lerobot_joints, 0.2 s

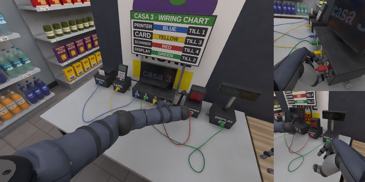R joints -20 65 20 111 107 -53 1, 441 -332 177, -3 65 -76, 98 17 10, 15, tips 14 26 124, 15 68 125, 7 43 74, -10 40 66, -21 39 59. L joints 60 -3 -79 47 5 -89 159, 708 68 46, 68 -1 -74, -3 -100 -1, 16, tips 13 -26 124, 15 -70 125, 7 -44 65, -10 -41 59, -22 -41 52. Torso joints 731. Base. Head 22 40. Camera 129 32 632, 71 29 -64, 38 -93 0
{"right_j1.pos": -20.4, "right_j2.pos": 65.0, "right_j3.pos": 20.1, "right_j4.pos": 110.7, "right_j5.pos": 107.1, "right_j6.pos": -52.7, "right_j7.pos": 0.8, "right_grip.pos": 15, "right_thumb_x.pos": 14.5, "right_thumb_y.pos": 25.8, "right_thumb_z.pos": 124.5, "right_index_x.pos": 15.3, "right_index_y.pos": 68.3, "right_index_z.pos": 125.3, "right_middle_x.pos": 6.7, "right_middle_y.pos": 43.1, "right_middle_z.pos": 73.8, "right_ring_x.pos": -9.7, "right_ring_y.pos": 40.0, "right_ring_z.pos": 66.1, "right_little_x.pos": -21.2, "right_little_y.pos": 38.6, "right_little_z.pos": 59.4, "left_j1.pos": 59.8, "left_j2.pos": -3.0, "left_j3.pos": -78.6, "left_j4.pos": 47.4, "left_j5.pos": 5.2, "left_j6.pos": -89.2, "left_j7.pos": 159.5, "left_grip.pos": 17, "left_thumb_x.pos": 13.3, "left_thumb_y.pos": -25.9, "left_thumb_z.pos": 123.8, "left_index_x.pos": 15.4, "left_index_y.pos": -69.8, "left_index_z.pos": 125.5, "left_middle_x.pos": 6.8, "left_middle_y.pos": -43.7, "left_middle_z.pos": 64.8, "left_ring_x.pos": -10.1, "left_ring_y.pos": -41.4, "left_ring_z.pos": 58.6, "left_little_x.pos": -21.6, "left_little_y.pos": -40.5, "left_little_z.pos": 52.1, "t1.pos": 730.6, "forward.pos": 0.0, "left.pos": 0.0, "turn_left.pos": 0.0, "pan.pos": 22.0, "tilt.pos": 39.9}

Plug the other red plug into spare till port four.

{"right_j1.pos": -20.4, "right_j2.pos": 65.0, "right_j3.pos": 20.1, "right_j4.pos": 110.7, "right_j5.pos": 107.1, "right_j6.pos": -52.7, "right_j7.pos": 0.8, "right_grip.pos": 15, "right_thumb_x.pos": 14.8, "right_thumb_y.pos": 26.2, "right_thumb_z.pos": 124.3, "right_index_x.pos": 14.8, "right_index_y.pos": 68.5, "right_index_z.pos": 125.3, "right_middle_x.pos": 6.7, "right_middle_y.pos": 43.1, "right_middle_z.pos": 73.9, "right_ring_x.pos": -9.8, "right_ring_y.pos": 39.9, "right_ring_z.pos": 66.1, "right_little_x.pos": -20.5, "right_little_y.pos": 38.8, "right_little_z.pos": 59.1, "left_j1.pos": 59.8, "left_j2.pos": -3.0, "left_j3.pos": -78.6, "left_j4.pos": 47.3, "left_j5.pos": 5.2, "left_j6.pos": -89.2, "left_j7.pos": 159.5, "left_grip.pos": 19, "left_thumb_x.pos": 13.8, "left_thumb_y.pos": -23.8, "left_thumb_z.pos": 123.7, "left_index_x.pos": 15.4, "left_index_y.pos": -71.4, "left_index_z.pos": 125.3, "left_middle_x.pos": 5.8, "left_middle_y.pos": -43.7, "left_middle_z.pos": 72.8, "left_ring_x.pos": -10.3, "left_ring_y.pos": -42.1, "left_ring_z.pos": 60.2, "left_little_x.pos": -20.7, "left_little_y.pos": -39.5, "left_little_z.pos": 57.5, "t1.pos": 730.6, "forward.pos": 0.2, "left.pos": 0.0, "turn_left.pos": 0.0, "pan.pos": 22.0, "tilt.pos": 39.9}
